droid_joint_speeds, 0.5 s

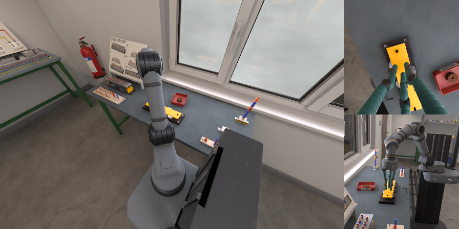R joints 47 -1 24 98 -19 67 89, 427 -379 76, 1 -2 -100, 46 -89 2, 24. Torso joints 628. Base. Head -59 49. Camera -19 102 669, 34 -56 -75, -86 -51 0

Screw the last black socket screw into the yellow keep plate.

[0.38, -0.28, -0.26, 0.34, 0.03, -0.09, -1.96, 0.81, 0.000, 0.000, 0.000, 0.000, 0.00, 0.00]
